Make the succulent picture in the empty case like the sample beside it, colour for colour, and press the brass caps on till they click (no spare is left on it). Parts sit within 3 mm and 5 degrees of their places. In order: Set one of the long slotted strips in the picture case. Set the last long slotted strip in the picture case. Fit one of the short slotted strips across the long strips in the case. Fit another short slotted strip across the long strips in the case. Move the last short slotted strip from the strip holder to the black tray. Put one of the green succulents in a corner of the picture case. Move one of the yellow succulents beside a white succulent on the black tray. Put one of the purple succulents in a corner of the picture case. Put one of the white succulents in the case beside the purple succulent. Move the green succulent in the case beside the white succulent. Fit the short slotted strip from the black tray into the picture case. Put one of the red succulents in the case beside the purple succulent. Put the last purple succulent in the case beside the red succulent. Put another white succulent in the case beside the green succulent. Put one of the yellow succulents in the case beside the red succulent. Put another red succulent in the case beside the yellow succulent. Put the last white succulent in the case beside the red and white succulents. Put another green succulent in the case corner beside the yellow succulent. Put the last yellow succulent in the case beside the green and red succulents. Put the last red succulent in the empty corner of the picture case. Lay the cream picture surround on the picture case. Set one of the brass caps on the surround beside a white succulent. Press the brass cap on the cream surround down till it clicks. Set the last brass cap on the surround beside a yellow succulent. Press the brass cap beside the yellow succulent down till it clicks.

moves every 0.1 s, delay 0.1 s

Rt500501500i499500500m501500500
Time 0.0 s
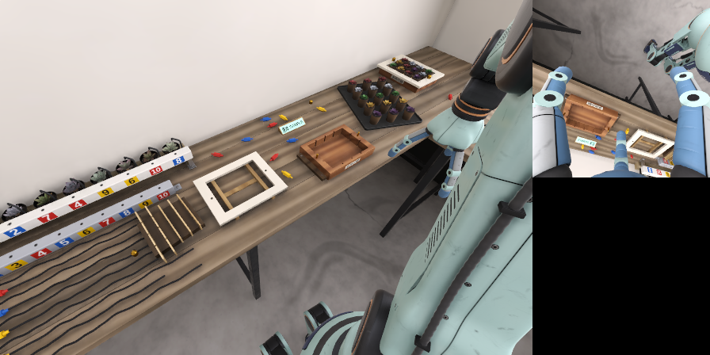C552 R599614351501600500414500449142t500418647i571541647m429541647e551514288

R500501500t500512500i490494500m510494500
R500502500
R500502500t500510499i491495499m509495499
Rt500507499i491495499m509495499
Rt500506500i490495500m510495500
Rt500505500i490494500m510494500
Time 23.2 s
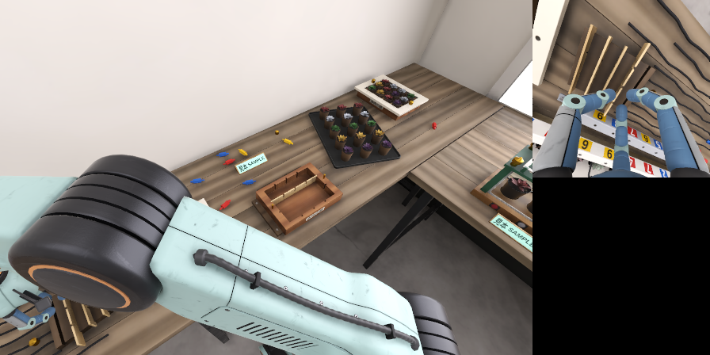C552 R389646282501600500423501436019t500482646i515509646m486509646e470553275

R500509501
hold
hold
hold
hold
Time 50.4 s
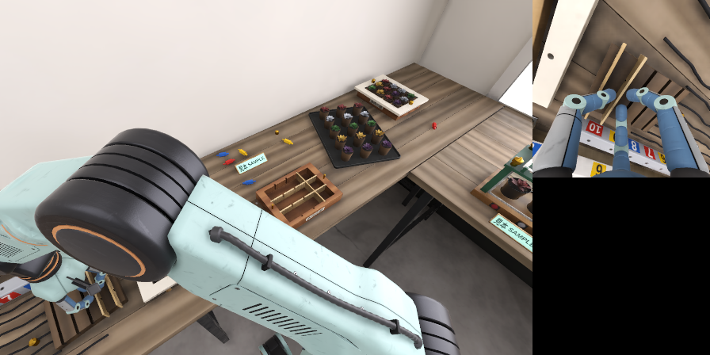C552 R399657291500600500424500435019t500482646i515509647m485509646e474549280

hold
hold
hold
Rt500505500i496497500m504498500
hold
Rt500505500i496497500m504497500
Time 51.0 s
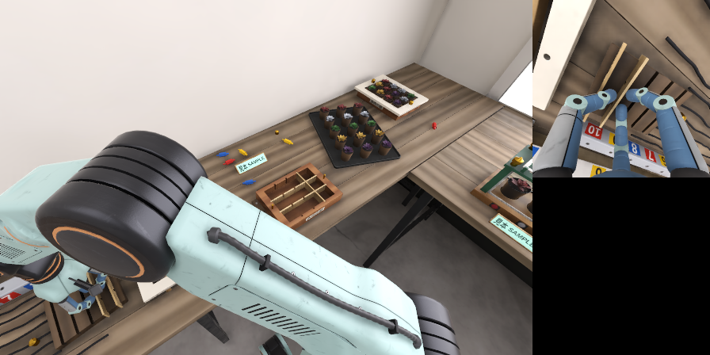C552 R399658291500600500424500435015t500485647i513508647m487508647e473550280

Rt500505500i495497500m504497500
Rt500505500m504497500
Rt500499500i499500500m505497500
Rm505497499
Rt500502499i498498499
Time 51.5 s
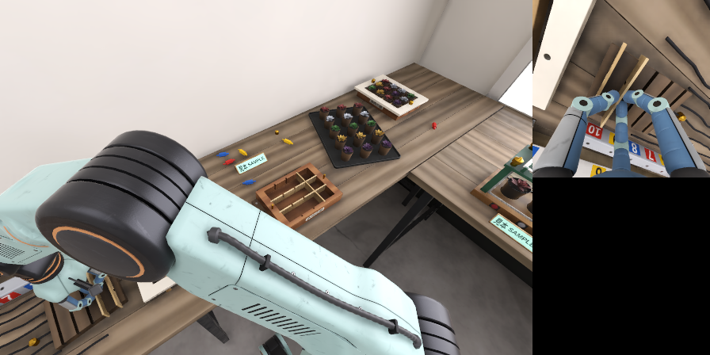C552 R399658291500600500424500435006t500487647i509506647m492505648e473550280

Rt500512495i488492493m511493493
Rt500521489i478487484m519488484
R500499500t500525484i473484477m526484476
R500492500t500524485m525484478
R500483500
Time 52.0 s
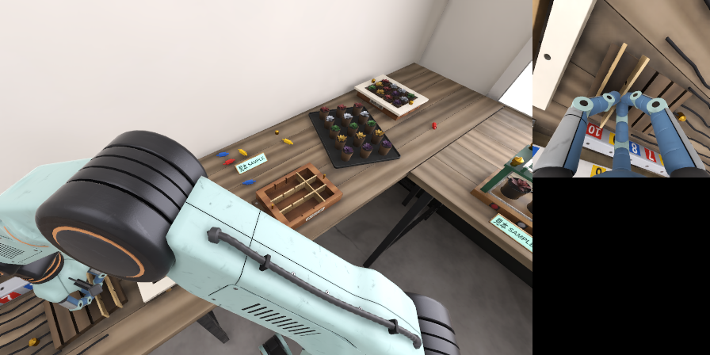C552 R399658291500600500424500435000t500490646i506504645m495504645e474550280

R500470500
R503461502
R517464509
R532474517
R541486522500501499500
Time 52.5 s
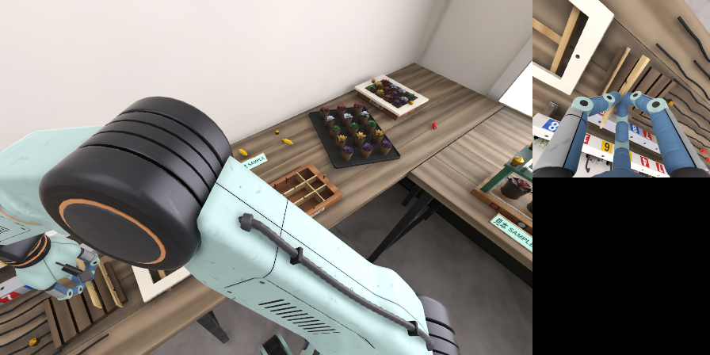C552 R404641294499600500424500435000t500491646i506505645m495504645e480541280

R546495526500502499500
R548500527
R548500526500501499500
R547500525500501499500
R547500526501502499500
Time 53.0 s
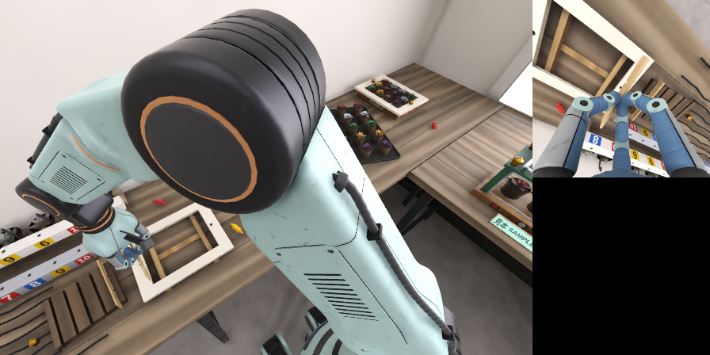C552 R429639308500600500422500437000t500491646i506505645m495504645e497528285

R547500526
R547500526
R548500526500501499500
R547500526500502499500
R547500526501502499500
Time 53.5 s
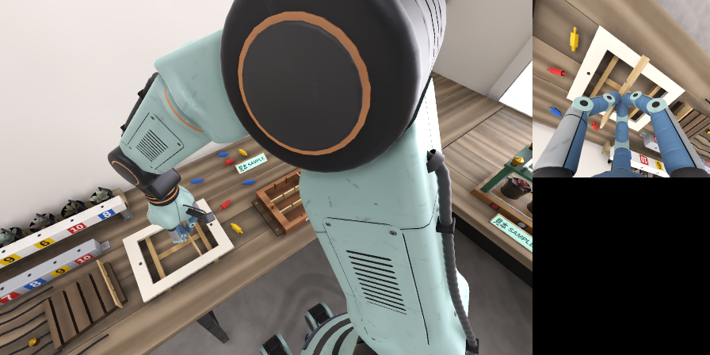C552 R455639322500600500421500439000t500491646i506505645m495504645e512521287

R547500526
R547500526501501499500
R547500526
R548500527500501499500
R547500526500502499500
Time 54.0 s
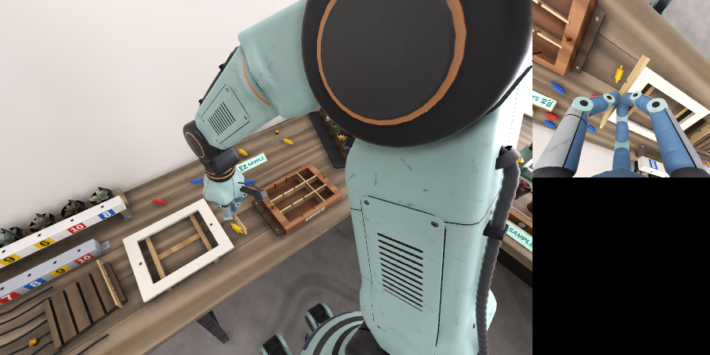C552 R481639336501600501419501441000t500491646i506505645m495504645e523517288

R547500526
R546500526501501499500
R547500526501501499500
R547500527501502499500
R547500527
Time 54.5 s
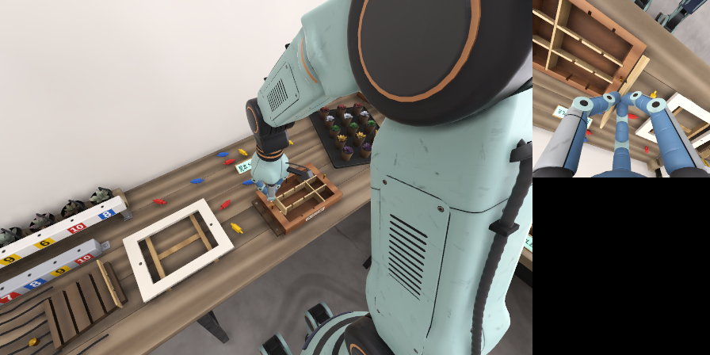C552 R507639350501600501418501443000t500491646i506505645m495504645e530516290

R545502526501501498500
R537513521
R526525515501501499500
R513526509
R504519503
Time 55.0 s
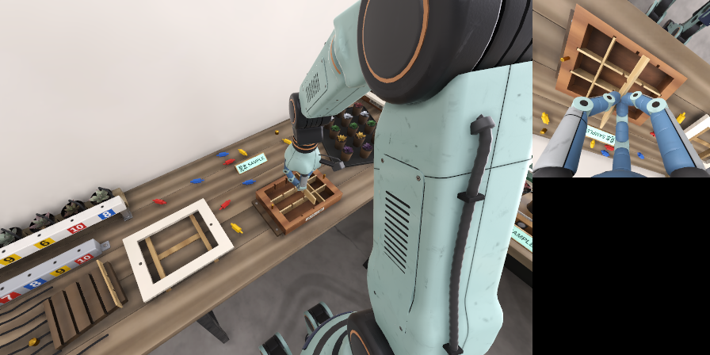C552 R526646361502600502417503445000t500491646i506505645m495504645e534519298

R500510500
R499504499
hold
hold
hold
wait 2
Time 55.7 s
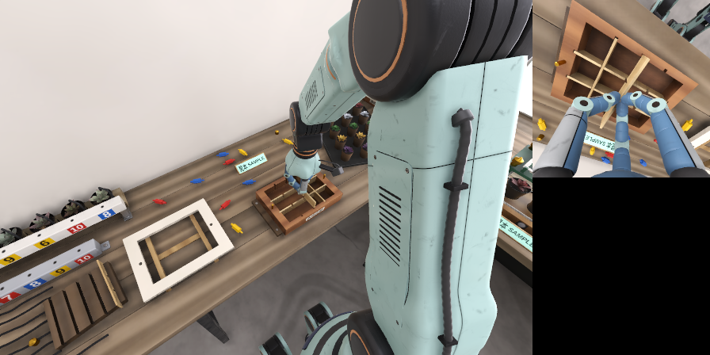C552 R526650361503600502417503445000t500491646i506505645m495504645e533521302

R500500501499500500500
R500500501498500500500
R500501501498500500500
hold
R500502501499499500500
R500504500
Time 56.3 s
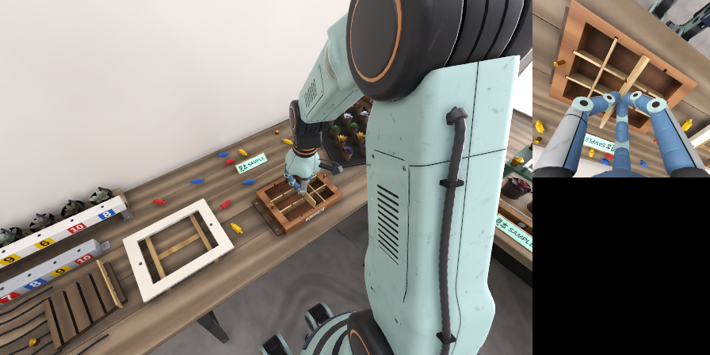C552 R526650361503600500417502445000t500491646i506505645m495504645e533522303

R500505500
R499505500
R500505500
R500504500
R500503500
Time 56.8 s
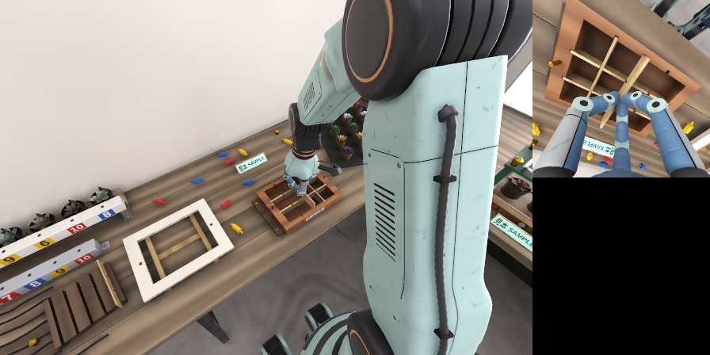C552 R526652361503600499417502444000t500491646i506505645m495504645e533523305

hold
hold
R500500500
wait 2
R500502500
R500504500
R500506500
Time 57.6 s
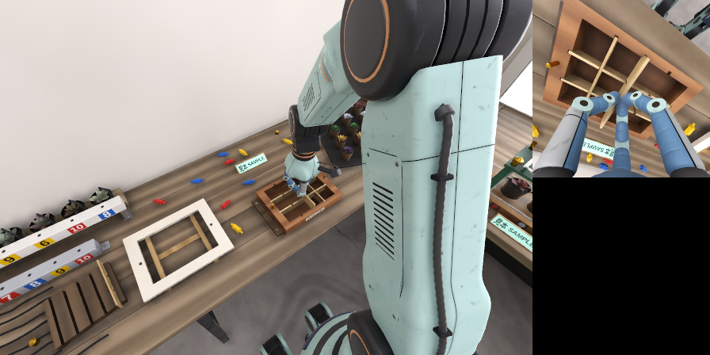C552 R526654361503600499417502444000t500491646i506505645m495504645e533524306

R500507500
R500507500
R500506500
R500504500
hold
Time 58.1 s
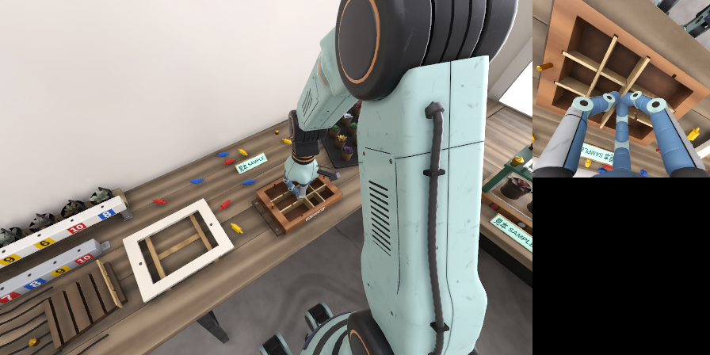C552 R526657361503600499417502444000t500491646i506505645m495504645e532525308

hold
hold
R500499500t500512494i486491491m514491491
Rt500501500i499500500m501500500
R500499500t500498500i502501500m498501500
R500498500t500496499i503502499m497502499
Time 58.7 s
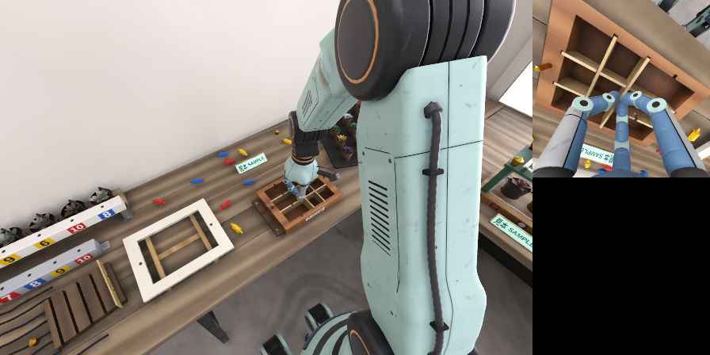C552 R526657361503600499417502444001t500489647i506505646m495505646e532525308

R500494500t500494499i506503499m493503499
R500489500t500494499i506502500m493503500
R500485500t500497500i505502501m494502501
R499481500i503501501
R495474497m498500501
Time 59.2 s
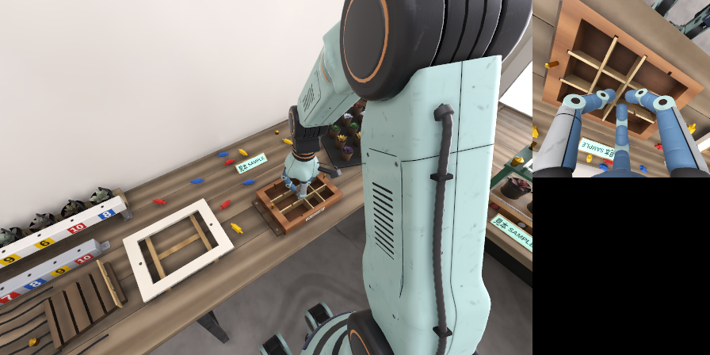C552 R526653361503600499417502444017t500482646i513508646m487509646e533523305

R488470493
R474479485
R460491478500499500500i501500501
R453497475
R453499475499498501500
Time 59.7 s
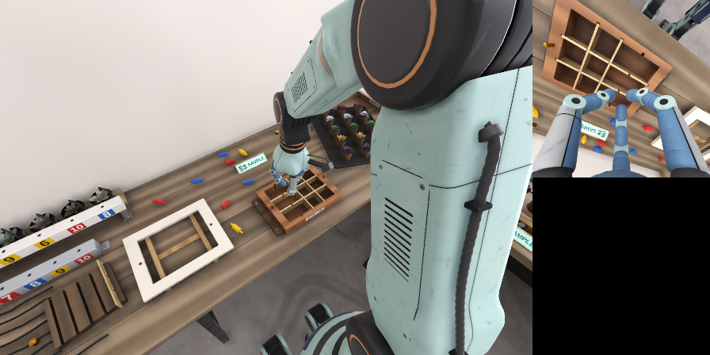C552 R515642355503600500417502444019t500482646i514509646m485509647e531518295

R453500474
R453501474
R453501474500499501500
R453500475500498501500
R452500475
